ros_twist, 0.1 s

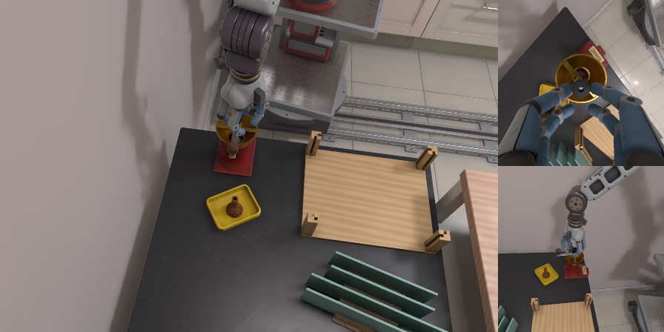R 838 -47 188, 0 0 -100, -87 49 0, 25, tips 18 -20 148, 18 21 147, -18 18 146, -18 -19 147. Base. Camera 1398 95 929, -52 -11 -85, -29 96 6

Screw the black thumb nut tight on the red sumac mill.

twist: {linear: {x: 0.018, y: -0.035, z: 0.000}, angular: {x: 0.00, y: 0.00, z: -2.29}}
gripper: {position: 0.009}
thumb: {thumb_x: -0.001, thumb_y: 0.056, thumb_z: -0.016}
index: {index_x: 0.000, index_y: -0.053, index_z: -0.018}
middle: {middle_x: 0.000, middle_y: -0.005, middle_z: -0.010}
ring: {ring_x: 0.000, ring_y: 0.003, ring_z: -0.010}
cmd_vel: {linear: {x: 0.000, y: 0.000}, angular: {z: 0.00}}
